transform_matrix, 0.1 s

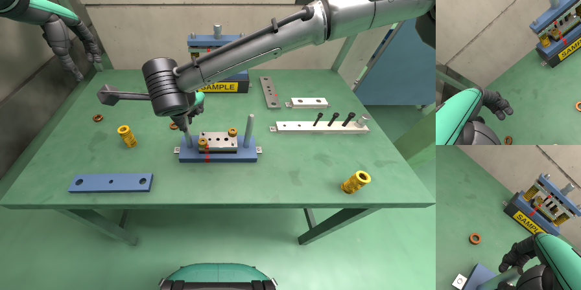R 474 87 121, 6 -1 -100, 100 0 6, 11, tips 14 36 123, 24 60 124, 5 63 125, -10 43 56, -22 42 51. L 518 287 259, -1 0 -100, -100 0 1, 60, tips 15 -9 124, 24 -84 125, 6 -85 125, -10 -40 66, -21 -39 59. Base. Head 0 44. Camera 139 0 462, 62 0 -79, 0 -100 0
right matrix: -0.004 0.998 0.056 0.474 1.000 0.004 -0.008 0.087 -0.008 0.056 -0.998 0.121; gripper: 0.011; thumb: 0.014 0.036 0.123; index: 0.024 0.060 0.124; middle: 0.005 0.063 0.125; ring: -0.010 0.043 0.056; little: -0.022 0.042 0.051
left matrix: 0.001 -1.000 -0.013 0.518 -1.000 -0.002 0.005 0.287 -0.005 0.013 -1.000 0.259; gripper: 0.060; thumb: 0.015 -0.009 0.124; index: 0.024 -0.084 0.125; middle: 0.006 -0.085 0.125; ring: -0.010 -0.040 0.066; little: -0.021 -0.039 0.059
base: 0.000 0.000 0.000
head: 0.001 0.771

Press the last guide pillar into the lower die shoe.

right matrix: -0.003 0.999 0.054 0.474 1.000 0.004 -0.008 0.087 -0.008 0.054 -0.998 0.135; gripper: 0.013; thumb: 0.014 0.034 0.123; index: 0.024 0.062 0.124; middle: 0.005 0.065 0.125
left matrix: 0.001 -1.000 -0.012 0.517 -1.000 -0.002 0.005 0.287 -0.005 0.012 -1.000 0.260; gripper: 0.051; thumb: 0.015 -0.014 0.124; index: 0.024 -0.080 0.125; middle: 0.006 -0.080 0.125; ring: -0.010 -0.039 0.066; little: -0.021 -0.039 0.060
